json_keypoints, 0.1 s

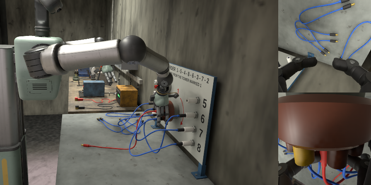R 619 -52 208, 8 47 -88, 10 -88 -47, 8, tips 0 -14 128, 23 77 145, 0 11 131, -23 77 145. L 441 427 255, 20 -34 -92, 1 94 -35, 24, tips 0 22 129, 23 -102 129, 0 -20 130, -23 -101 131. Base. Camera 176 -1183 602, 28 93 -23, 96 -27 6
{"right": {"points": [609.5, -109.2, 313.3, 617.2, -40.3, 214.4, 619.9, -64.6, 201.5], "thumb": [0.0, -14.0, 127.7], "index": [23.0, 77.1, 144.9], "middle": [0.0, 11.3, 130.5], "ring": [-23.0, 77.2, 145.3]}, "left": {"points": [416.5, 468.0, 364.8, 441.0, 447.8, 247.0, 440.6, 406.1, 262.4], "thumb": [0.0, 22.2, 129.1], "index": [23.0, -102.4, 129.3], "middle": [0.0, -19.9, 130.2], "ring": [-23.0, -100.6, 131.0]}, "base": [0.0, 0.0, 0.000]}

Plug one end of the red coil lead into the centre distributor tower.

{"right": {"points": [617.3, -110.6, 314.9, 626.3, -45.0, 214.3, 628.2, -62.6, 205.0], "thumb": [0.0, 3.6, 116.2], "index": [23.0, 76.6, 145.6], "middle": [0.0, -17.5, 106.7], "ring": [-23.0, 78.1, 145.3]}, "left": {"points": [418.4, 467.9, 364.2, 442.5, 447.7, 246.3, 442.2, 406.1, 261.6], "thumb": [0.0, 22.4, 129.0], "index": [23.0, -102.3, 129.5], "middle": [0.0, -19.8, 130.3], "ring": [-23.0, -103.2, 128.4]}}
